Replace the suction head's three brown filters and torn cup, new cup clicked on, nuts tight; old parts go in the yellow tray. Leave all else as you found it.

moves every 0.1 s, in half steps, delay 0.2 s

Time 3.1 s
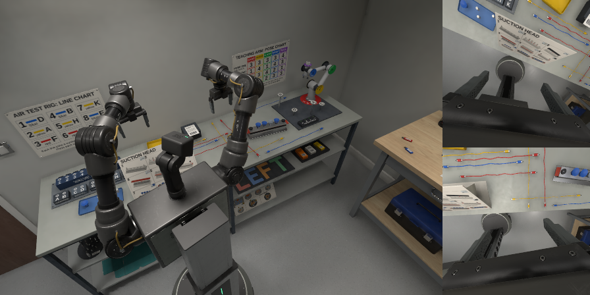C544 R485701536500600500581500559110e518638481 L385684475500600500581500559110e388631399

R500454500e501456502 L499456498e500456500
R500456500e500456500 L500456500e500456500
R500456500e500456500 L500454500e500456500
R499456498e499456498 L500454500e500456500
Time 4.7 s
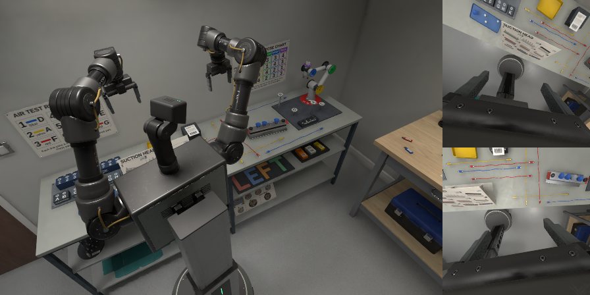C544 R485667535500600500581500559110e519603482 L385650475500600500581500559110e387595399

hold
hold
hold
B500500497
B500500491
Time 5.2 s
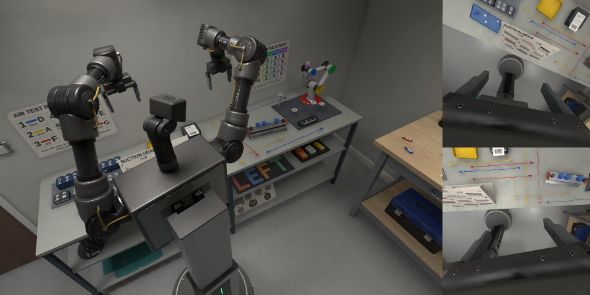C544 R485666535500600500581500559110e519602482 L385649475500600500581500559110e387594399

B500500483
B500500476
B500500470
L504498500 B500500464
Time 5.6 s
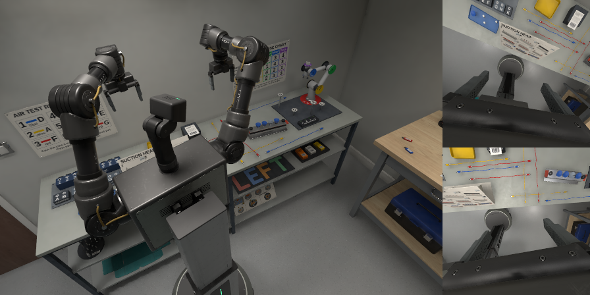C544 R490666534500600500583500556110e522602480 L388649477500600500583500556110e388594400

B500500458
R502500499 B500500452
L500500500 B500500446
R503498497 B500500440
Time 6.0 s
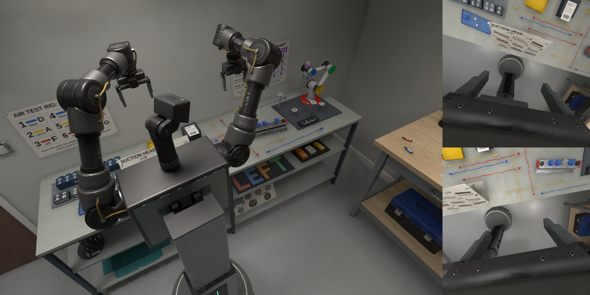C544 R507666529500600500588500547110e531602473 L399649483500600500588500547110e390594407

L503500500 B500500436
B500500430
R501500499 B500500426
L501498498 B500500424
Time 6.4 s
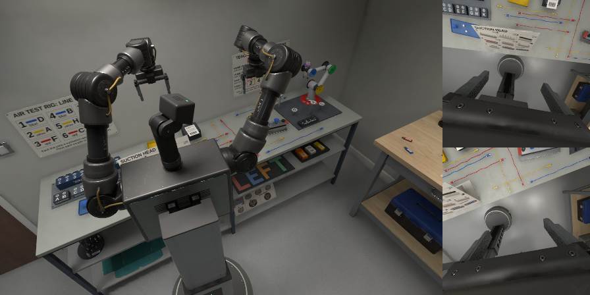C544 R532666517500600500595500531110e546602458 L418649491500600500595500531110e395594416

B500500420
B500500417
B500500415
B500500414
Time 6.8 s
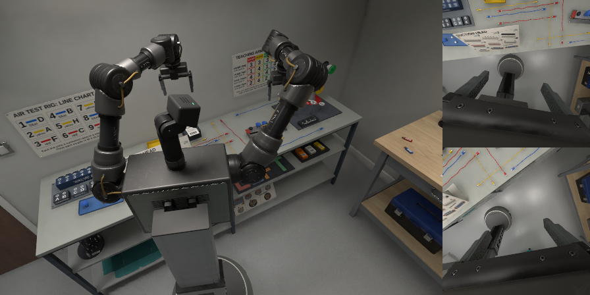C544 R561666495500600500600500509110e560602435 L444649495500600500600500509110e405594428

B500500412
R499498497 B500500412
R499498498 B500500410
B500500412
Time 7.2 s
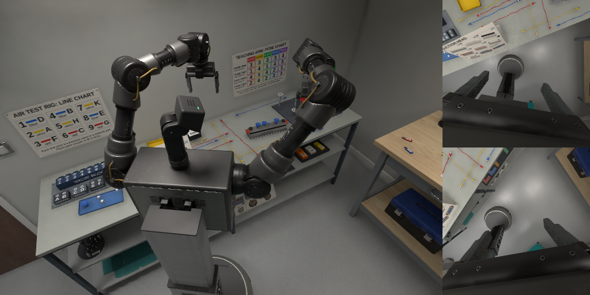C544 R586666464500600500599500483110e570602406 L473649493500600500599500483110e418594438

B500500411
B500500414
B500500416
B500500419
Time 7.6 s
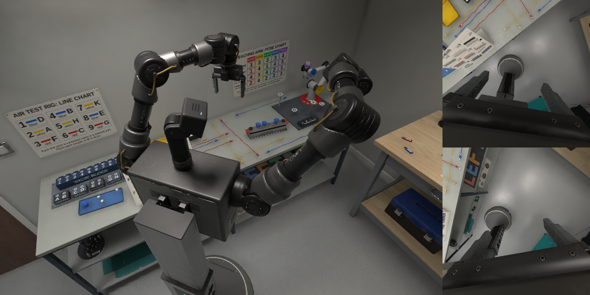C544 R602666426500600500591500459110e573602374 L500649484500600500591500459110e433594444

B500500421
B500500425
B500500429
B500500433
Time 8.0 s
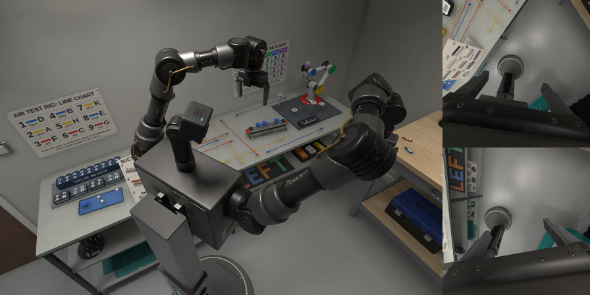C544 R609666390500600500579500439110e568602346 L523649469500600500579500439110e449594446

R499500503 B500500438
B500500444
B500500448
R499498503 B500500455
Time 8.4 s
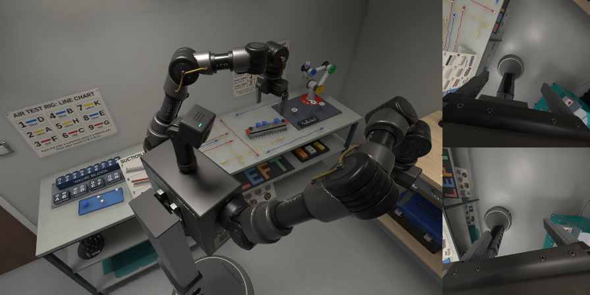C544 R608666360500600500566500425110e559602324 L538649454500600500566500425110e462594446

B500500461
B500500467
L498500504 B500500473
R499500503 B500500481
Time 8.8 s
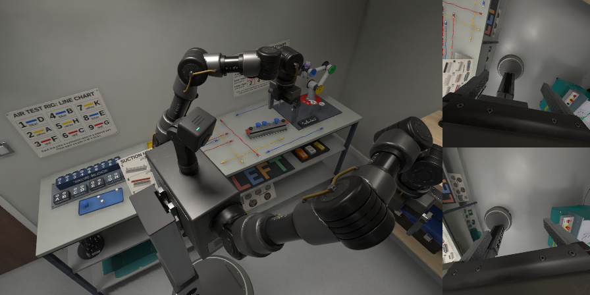C544 R604666340500600500556500417110e550602310 L547649442500600500556500417110e470594443

B500500487
R499500506 L498500504
B502500499
R500498503 B507500501
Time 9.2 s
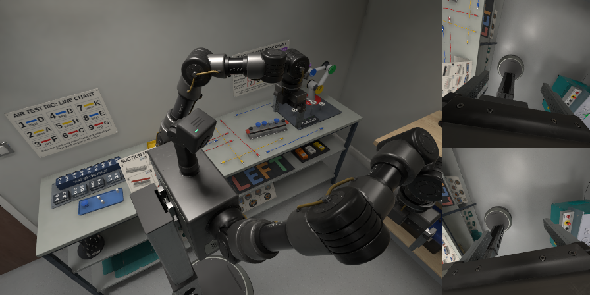C544 R601666332500600500552500414110e546602304 L550649437500600500552500414110e474594442

B514500500
B521500500
B528500500
B534500501
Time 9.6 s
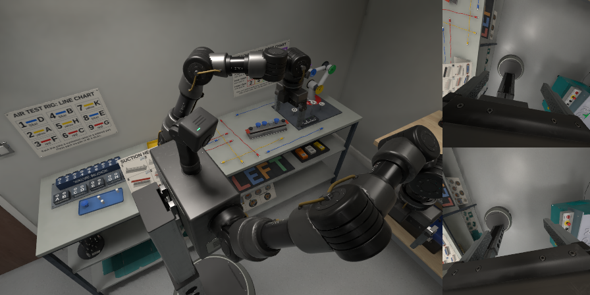C544 R604665334501600500552500414110e548602305 L552649439500600500552500414110e476594444

B540500500
B545500500
B551500500
B555500500
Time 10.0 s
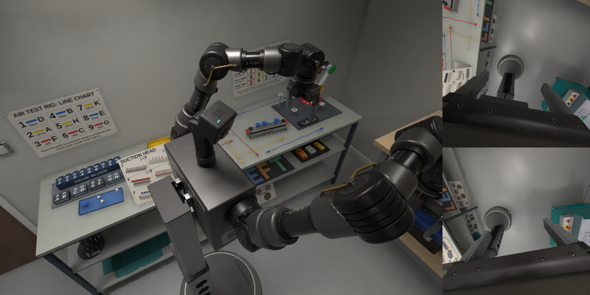C544 R617666342500600500552500414110e559602312 L566649447500600500552500414110e488594451

B559500500
B564500500
B567500500
B570500500
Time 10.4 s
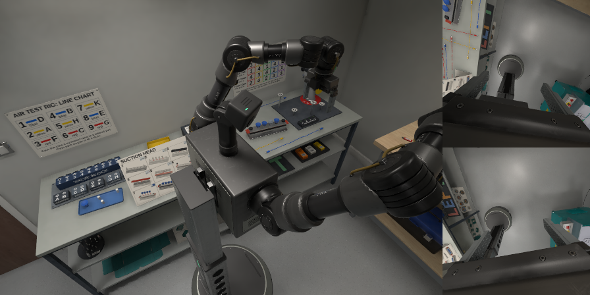C544 R637665354500600500552500414110e579602324 L586649459500600500552500414110e507594462

B573500500
B575500500
B576500500
B577500500
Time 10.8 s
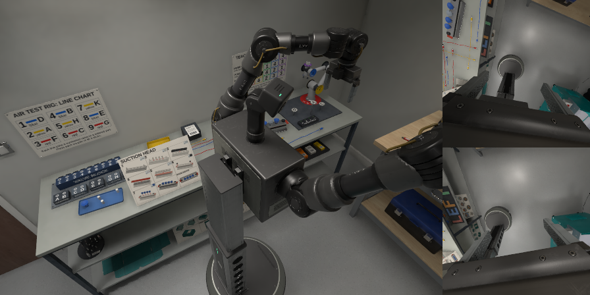C544 R663665370500600500552500414110e603602339 L611649475500600500552500414110e532594477

B577500500
B575500500
B574500500
L496498498 B573500500
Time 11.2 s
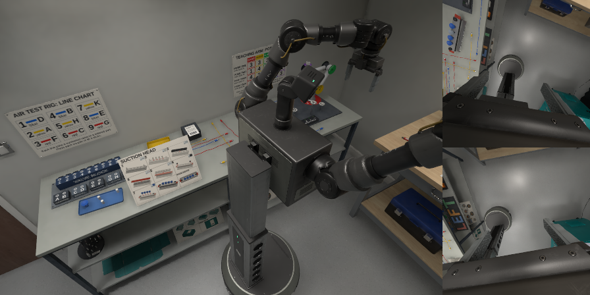C544 R691666386500600500552500414110e631602355 L639649491500600500552500414110e560594494

B571500500
B568500500
B565500500
B561500500
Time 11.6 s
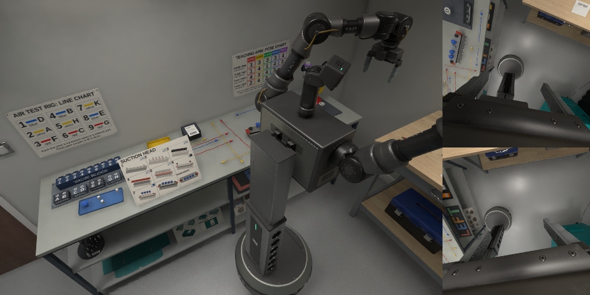C544 R716666402500600500552500414110e657602371 L665649507500600500552500414110e586594509

B557500500
B551500500
B547500500
B541500500
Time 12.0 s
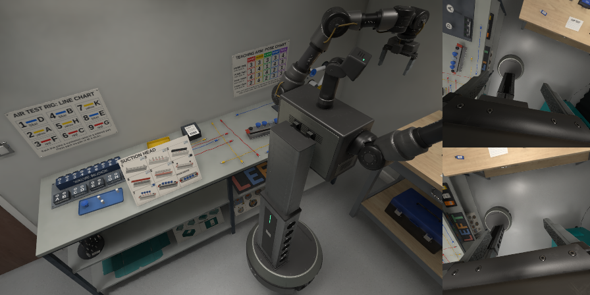C544 R738666415500600500552500414110e679602384 L687649520500600500552500414110e608594523

B536500500
B528500500
B522500500
B516500500
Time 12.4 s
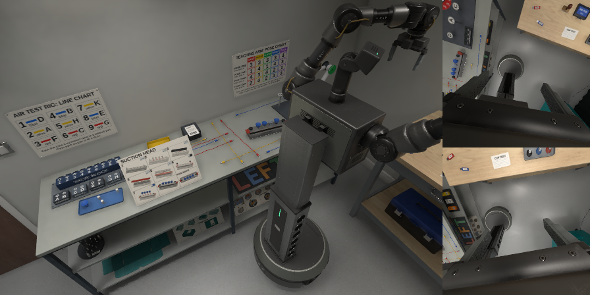C544 R752666424500600500552500414110e694602393 L701649528500600500552500414110e623594532

B509500500
B503500501
B500500506
B500500513
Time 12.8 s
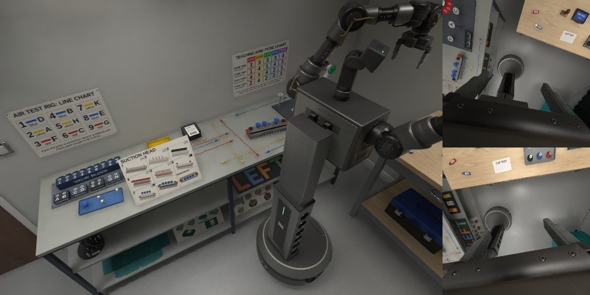C544 R757666426500600500552500414110e700602397 L706649531500600500552500414110e629594536

B500500522
R502500506 B500500530
L503502508 B500500538
B500500546
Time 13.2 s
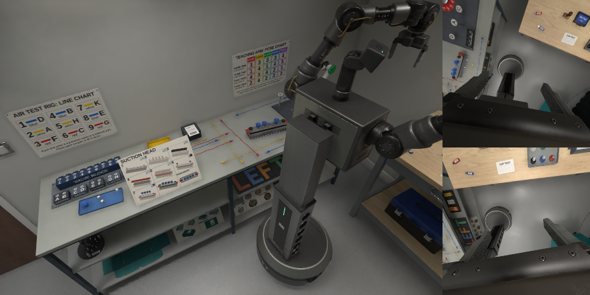C544 R758666432500600500555500417110e703602400 L702649535500600500555500417110e627594536

R498500504 B500500552
L496498500 B500500558
L496498500 B500500564
B500500569
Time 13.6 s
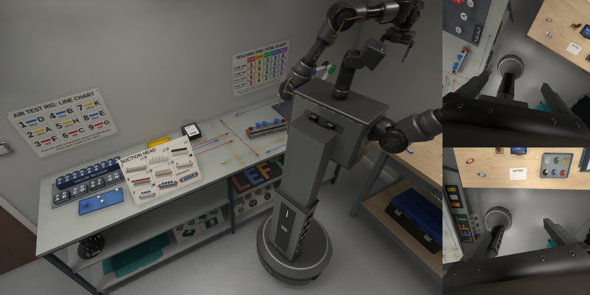C544 R763666455500600500566500425110e712602413 L693649548500600500566500425110e619594539

B500500574
B500500579
R499498502 L497500503 B500500582
L496500501 B500500584
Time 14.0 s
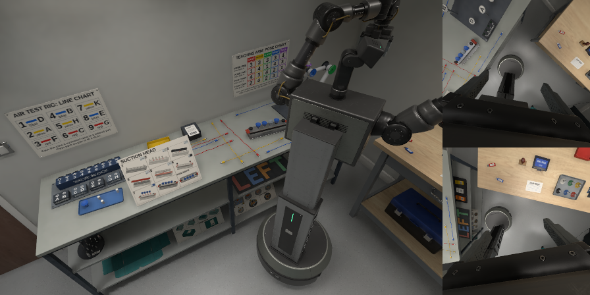C544 R764666487500600500580500440110e722602435 L676649564500600500580500440110e606594540

B500500585
B500500586
B500500589
R498500500 B500500587
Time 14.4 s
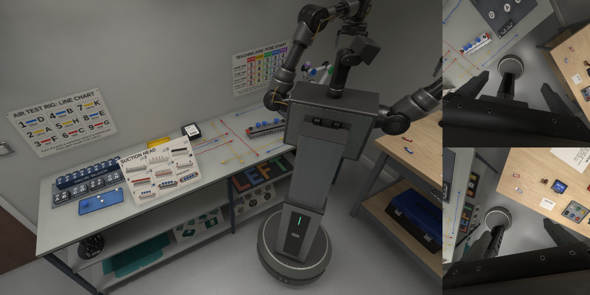C544 R756666525500600500592500461110e728602464 L652649579500600500592500461110e590594538

B500500585
B500500584
B500500581
B500500577
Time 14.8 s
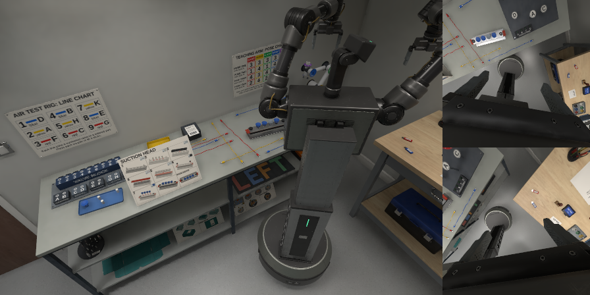C544 R738666561500600500599500486110e726602495 L625649587500600500599500486110e575594532

B500500572
B500500566
B500500561
R503500499 B500500555
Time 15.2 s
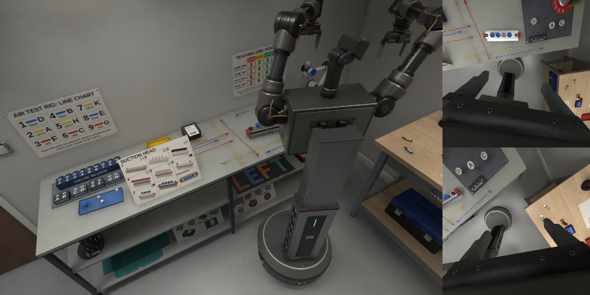C544 R716666588500600500600500508110e718602522 L599649589500600500600500508110e562594524

R504500498 B500500549
B500500541
B500500534
L503500500 B500500527
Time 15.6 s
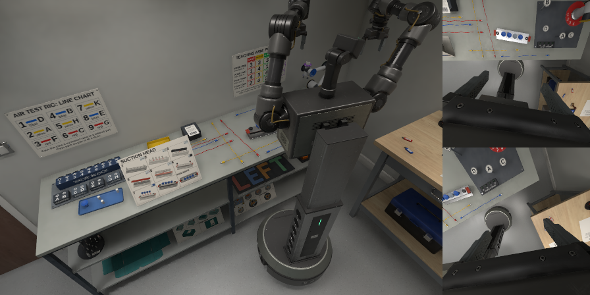C544 R697666603500600500597500523110e709602540 L582649586500600500597500523110e555594516

L503500500 B500500518
R504498498 L506500500 B500500510
hold
hold
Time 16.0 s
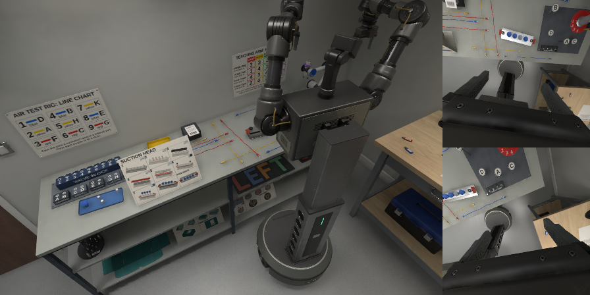C544 R688666609500600500596500530110e704602548 L574649584500600500596500530110e552594512

R501500498
hold
hold
hold
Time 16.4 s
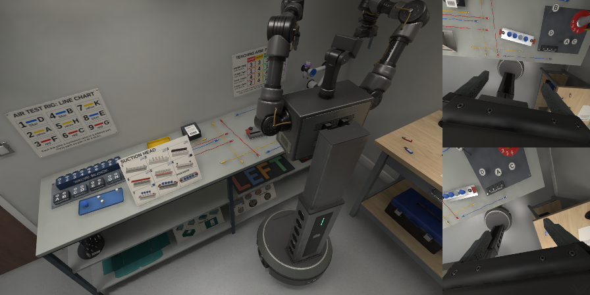C544 R689666609500600500595500530110e703602548 L574649584500600500595500530110e552594512

R500500500
R507504498500502500500
R518510497502504501500
R531520498502506504500e527510487
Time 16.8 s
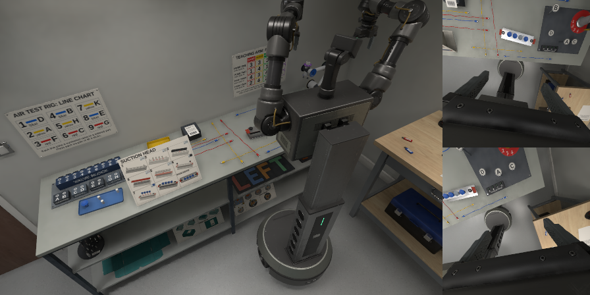C544 R688666609500600500595500530110e703602548 L574649584500600500595500530110e552594512

R541530496503508505500e537514482
R551540494503510505500e548520478
R555552492503510508500e561528476
R555568489502512513500e569538472
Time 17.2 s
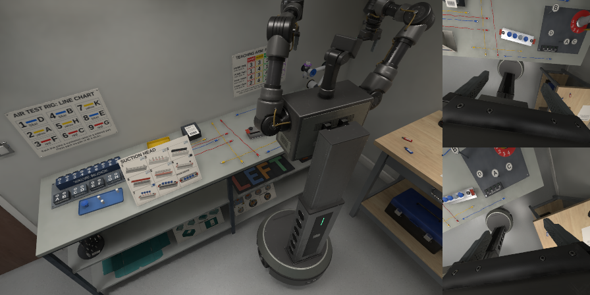C544 R695670609497600502597502525110e709604546 L574649584500600500595500530110e552594512

R549584487504514517500e576548468
R540596484504514520500e581560467
R523608486505514525500e586574468
R501614490508512531500e586586471
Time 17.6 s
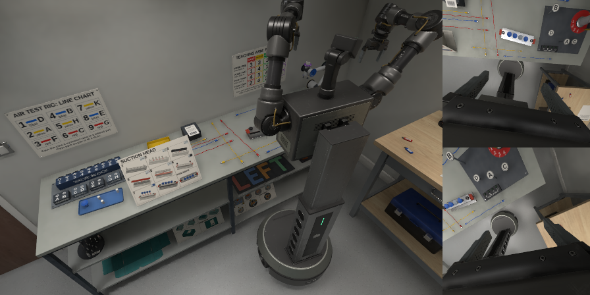C544 R706685607488599504598511517110e722612541 L574649584500600500595500530110e552594512

R475614502512512535500e583600474
R452602519518510540500e577610482
R433584535521510542500e566620491
R428572541520512541500e554626502
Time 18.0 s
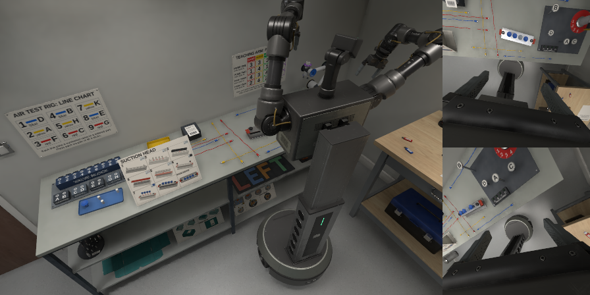C544 R704708606467594512594532509110e739629535 L575649584500600500595500530110e552594512

R433576537511516536500e542638515
R445592527496516529500e529642531
R444612515483514522500e513642546
R431624503474510517500e493632560
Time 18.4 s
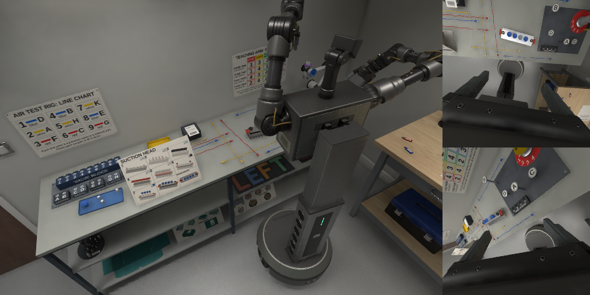C544 R691725613445580525583556505110e751654536 L574649584500600500595500530110e552594512

R412624498471504512500e478622571
R393614492471498506500e459612584
R379596490476490500500e443596593
R373588482477484493500e429582597
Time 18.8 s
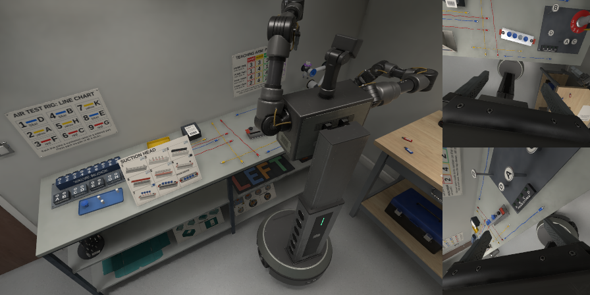C544 R676750614437576514576565490110e750682547 L575649584500600500595500530110e552594512

R374572481481480489500e417560602
R380560480486478483500e407540604
R391548482491476479500e401524599
R402538484495474475500e393508595
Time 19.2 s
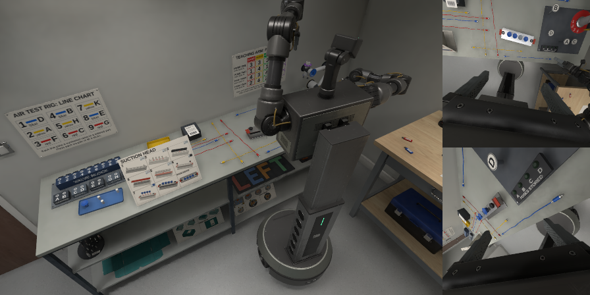C544 R650767610440580495580559489110e736699567 L574649584500600500595500530110e552594512

R418528487501472472500e393492587
R431518493506474468500e393478577
R448512499511474469500e397470567
R459506507512476471500e403462556
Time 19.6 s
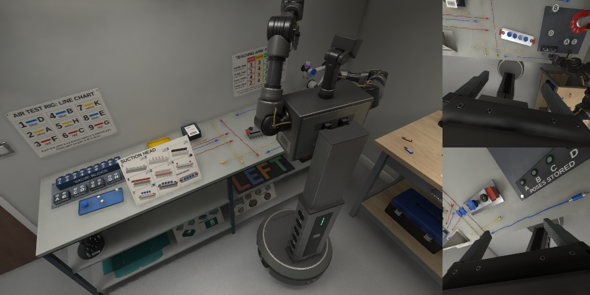C544 R631774608458589484590544504110e715702586 L574649584500600500595500530110e552594512

R471500512515480471500e408460548
R478494516516482472500e416456539
R486490519515484473500e424458529
R490488521515486476500e436460522
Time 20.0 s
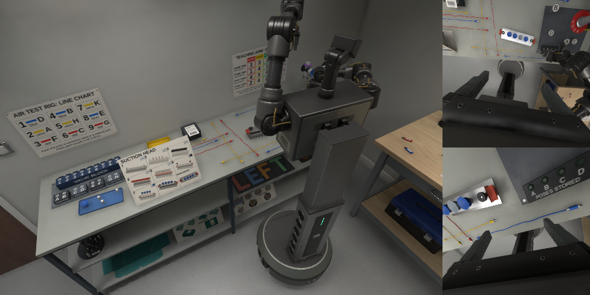C544 R623775609480597487595523522110e695695598 L574649584500600500595500530110e552594512

R493488520514490481500e447468515
R497488516512492484500e455472512
R498490514509494489500e469478508
R499494510507496492500
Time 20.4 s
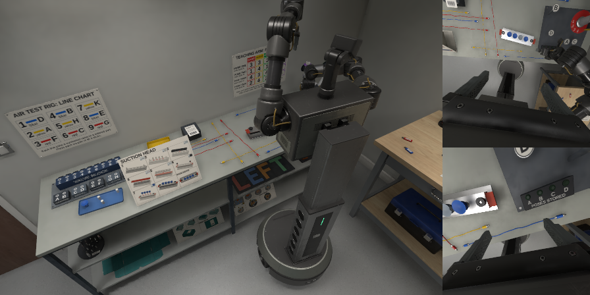C544 R621773613496600496595505532110e682687603 L574649584500600500595500530110e552594512

hold
R500498500
hold
hold
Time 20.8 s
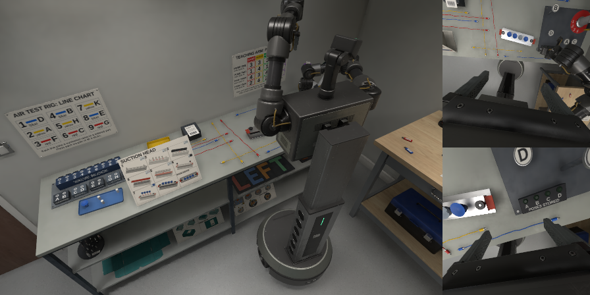C544 R621772615500600500594500534110e677684604 L574649584500600500595500530110e552595512

R496502499500500500484 L498504499500500500496
R475512502e470490504 L490528502500496500500
R448522505500500500460e441494507 L482556506500490500493
R421534508500500500461e419508504 L470584511500484500500
R403542508500502500460 L461604514500480500494e455510527
